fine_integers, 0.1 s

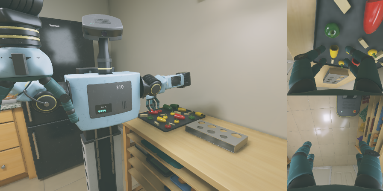R 381 -250 1219, 0 0 -100, 0 100 0, 112, tips 19 -66 131, 19 66 131, -19 66 131, -19 -66 131. L -178 445 957, 29 12 -95, -37 93 0, 47, tips 19 32 131, 19 -31 131, -19 -31 131, -19 31 131. Base. Camera 717 -216 1330, -82 52 -23, 54 84 -1
38057,-24984,121919,-1,-31407,-18,11170,1858,-6584,13116,1857,6568,13122,-1857,6568,13122,-1857,-6568,13122,-17780,44497,95728,-5317,27724,879,4664,1857,3186,13123,1857,-3098,13073,-1857,-3097,13073,-1857,3106,13072,0,0,0

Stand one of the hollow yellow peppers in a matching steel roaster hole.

38058,-24975,121920,-5,-31416,-30,11170,1858,-6583,13116,1857,6567,13123,-1857,6567,13122,-1857,-6567,13123,-17458,44486,95399,-5317,27727,878,4670,1857,3181,13064,1857,-3125,13077,-1857,-3125,13077,-1857,3132,13075,-3,-3,-1
